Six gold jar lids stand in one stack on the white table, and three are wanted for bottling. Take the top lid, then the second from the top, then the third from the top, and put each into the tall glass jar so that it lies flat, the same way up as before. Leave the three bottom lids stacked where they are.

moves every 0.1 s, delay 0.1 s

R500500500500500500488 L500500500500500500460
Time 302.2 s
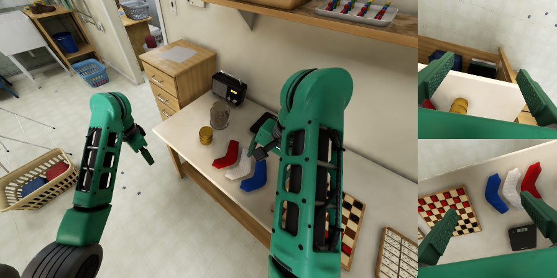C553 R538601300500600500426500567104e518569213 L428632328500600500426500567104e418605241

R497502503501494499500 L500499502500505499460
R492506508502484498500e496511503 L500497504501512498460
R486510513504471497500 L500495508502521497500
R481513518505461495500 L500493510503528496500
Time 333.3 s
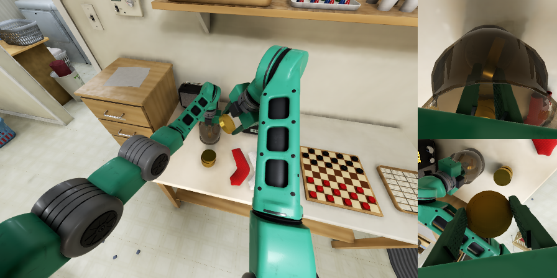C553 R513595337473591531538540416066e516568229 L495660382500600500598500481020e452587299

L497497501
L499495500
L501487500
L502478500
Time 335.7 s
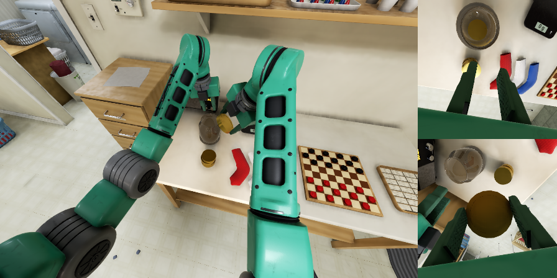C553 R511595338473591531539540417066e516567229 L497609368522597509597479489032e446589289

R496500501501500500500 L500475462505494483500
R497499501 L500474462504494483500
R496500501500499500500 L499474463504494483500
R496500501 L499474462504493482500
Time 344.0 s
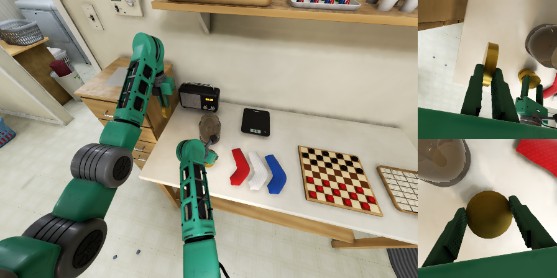C553 R497661346528584546586500449066e494593224 L446616380500600500599500484014e429585292

R500481500
R501470500500501501500
R502464499499502503500
R505460497498504507500
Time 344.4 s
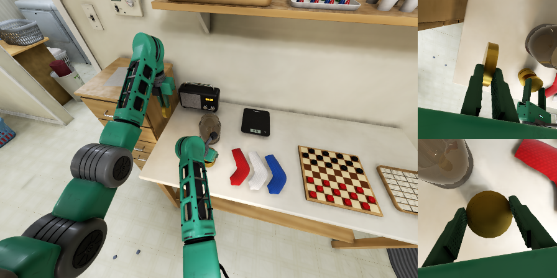C553 R497654346527584547586500449066e494593223 L446616380500600500599500484014e429585292

R509458496497506512500
R511460494497508515500
R512460493496509516500
R511463493496509517500
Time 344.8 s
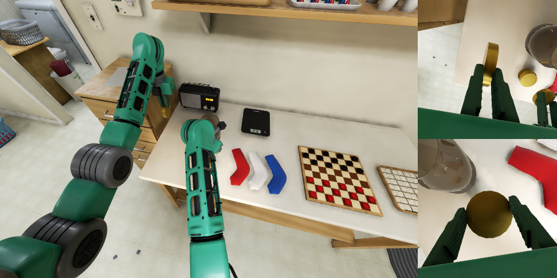C553 R500637344518589543581511442066e498590223 L446616380500600500599500484014e429585292

R512461494496510517500
R512461493496510517500
R511461493496509517500
R511461493496509517500
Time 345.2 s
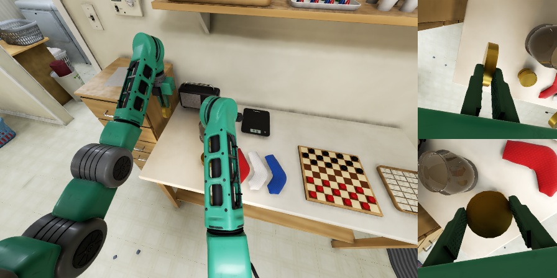C553 R505622341502593537568525431066e504583226 L446616380500600500599500484014e429585292

R512461494496509517500 L502500500
R512460494496510517500 L511500501500501500500
R511462494496509516500e511486502 L523501501e510493502
R510467495497508514500 L536502502
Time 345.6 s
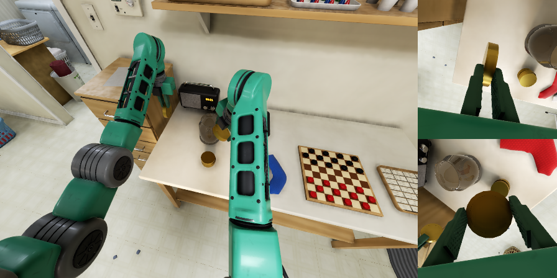C553 R509606339485593533551536422066e511574228 L448616380500600500599500483014e430585292

R508475497498506511500 L544502502
R504486499499503506500 L548503503
R501495499e502488498 L549503503500501500500e513500505
Re500491498 L548503503e523493508
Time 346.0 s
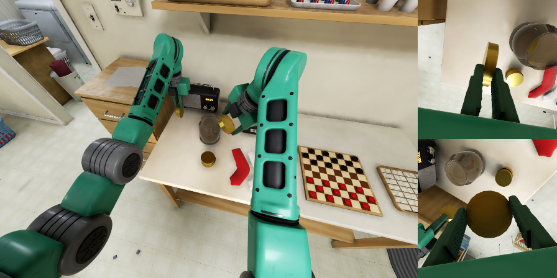C553 R513595337473591532538540417066e516570229 L464617381500600500599500483014e437582295

R500500500500500500500 L548502502
L549503502
L547503502
L540502502501501499500
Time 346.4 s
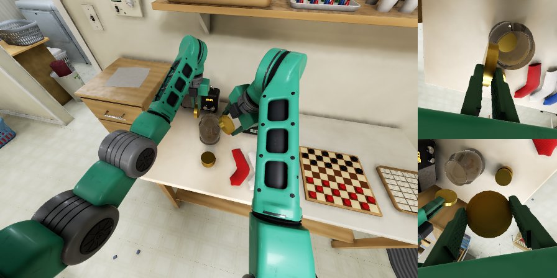C553 R513596337473591532538540417066e516568228 L484619381499600500598501482014e447579298

L530501502
L516501501
hold
L500500501
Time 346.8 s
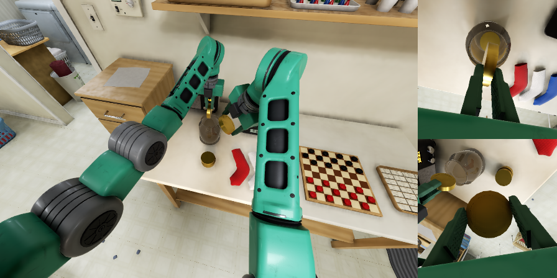C553 R513596337473591532538540417066e516568228 L497619382500600500598500481014e453574300

hold
hold
L500510500
L500521500
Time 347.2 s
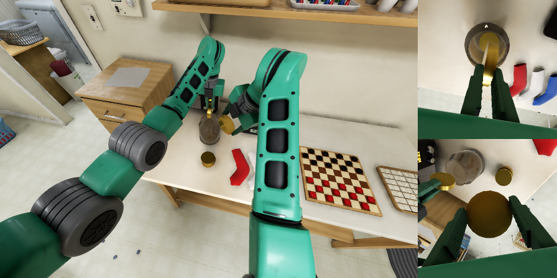C553 R513596337473591532538540417066e516568228 L497619382500600501598500481014e453574300

L500535499
L500541500
L500547500
L502547500500500499500
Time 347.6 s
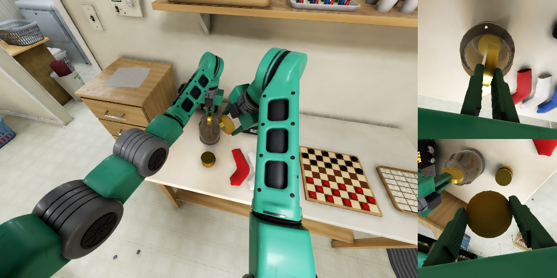C553 R513596337473591532538540417066e516568228 L497634382500600500598500481014e453580299

L508544498499500494500
L513538497499500490500
L514533496499500489500
L513527496499500490500
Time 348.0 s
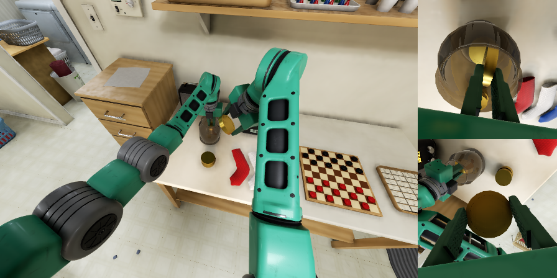C553 R513596337473591532538540417066e516568228 L499649381506600499598493481014e452587298

L509519498499500494500
L504511500499500497510
L501504501500500499506
hold
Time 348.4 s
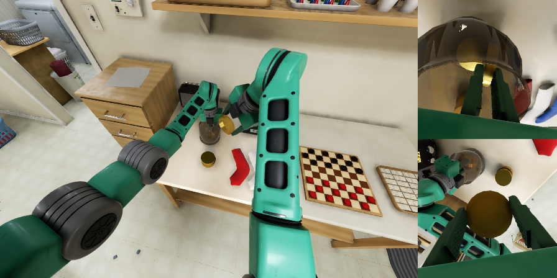C553 R513596337473591532538540417066e516568228 L503658380516599497597484481014e451591298

hold
hold
hold
hold
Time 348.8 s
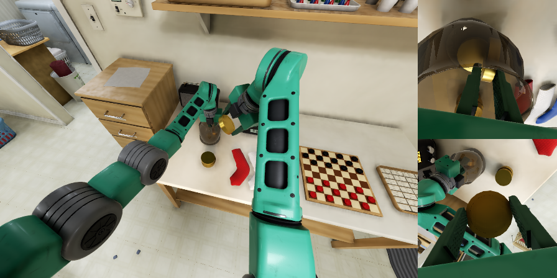C553 R513596337473591532538540417066e516568228 L503658380516599497597484481020e450591298

hold
hold
L499500500500500501500
L496500501500500502500
L491500502501500504500
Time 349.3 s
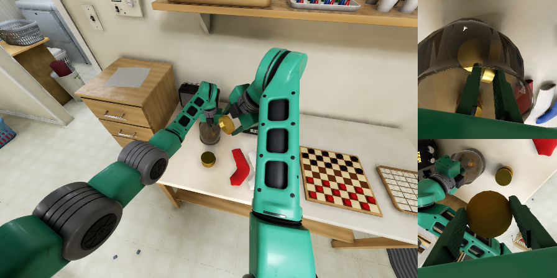C553 R513596337473591532538540417066e516568228 L503658380515599497597484481020e450591298

L486500503502500507500
L483500503502500508500
L483499503501500508500
L486500503501500507500
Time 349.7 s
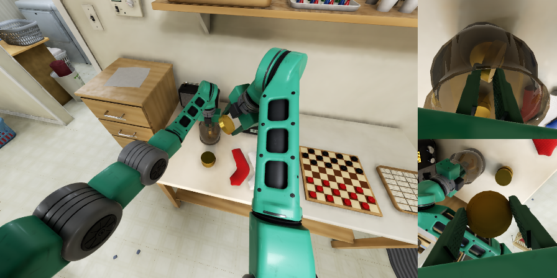C553 R513596337473591532538540417066e516568228 L497658381506600499598494481020e450591298

L490500502501500505500
L495498500
L498494500500500501500
L501488500
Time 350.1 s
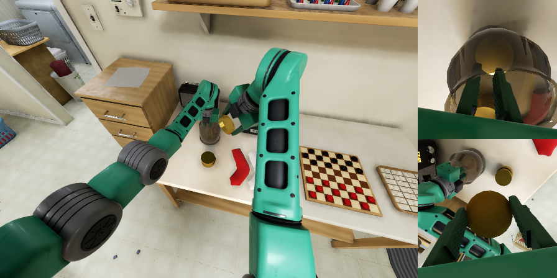C553 R513596337473591532538540417066e516568228 L493657382500600500598500481020e451591298

L503480501
L504469501
L505460501
L505455500
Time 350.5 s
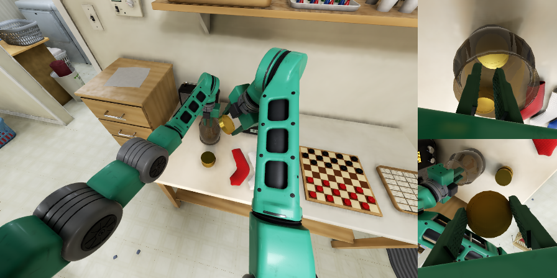C553 R513596337473591532538540417066e516568228 L494648382500600500598500481020e451588298

L505456499
L504461499
L503468499
L502480500
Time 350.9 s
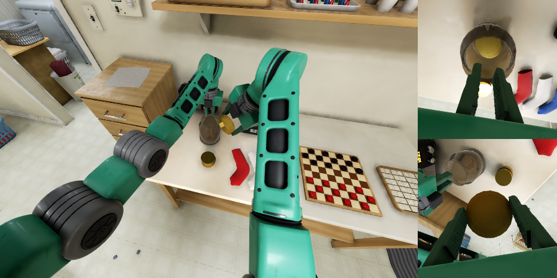C553 R513596337473591532538540417066e516568228 L496631382500600500598500481020e452582299

hold
hold
hold
hold
L500486499
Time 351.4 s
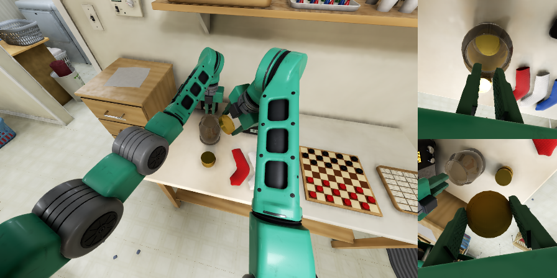C553 R513596337473591532538540417066e516568228 L497628382500600500598500481020e453579299

L500473497500499499512
L500467489502498495500
L499472478503497491500
L499475467504496487500
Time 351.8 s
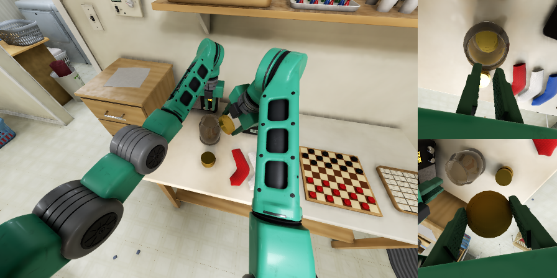C553 R513596337473591532538540417066e516568228 L497619380503600501598497482020e452578298

L500472462504494484500
L500470458504494482500
L500470456505494482500
R500500500 L500470456505494481500
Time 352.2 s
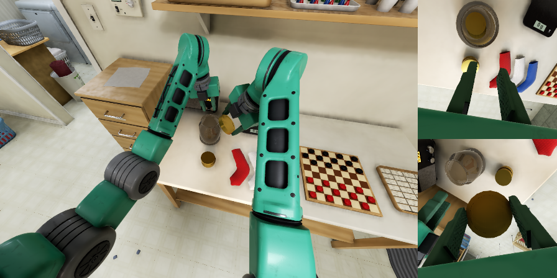C553 R513596337473591532538540417066e516568228 L497607366523597509597478489032e445593287

L500470457504494481500
L499469458504494482500
L499468457505494482500
L499469457505494481500
